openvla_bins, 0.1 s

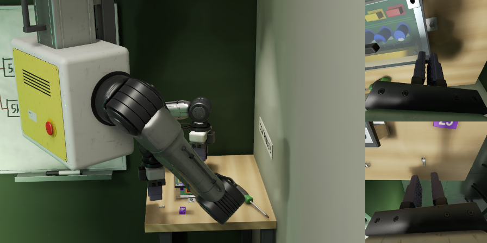R -86 226 1812, 2 94 35, 22 33 -92, 20. L 64 122 2038, 2 94 34, 33 -33 88, 8. Base. Camera 884, -2 -94 -34

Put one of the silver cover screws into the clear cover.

128 128 128 128 128 128 55 128 128 127 129 166 142 0 128 128 128
